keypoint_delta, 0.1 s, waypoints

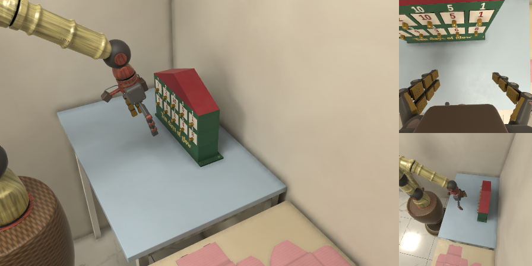R -169 701 1019, 23 96 13, 50 0 -86, 132. Base. Camera 881, 1 59 81, 100 -1 0

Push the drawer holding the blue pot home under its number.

done
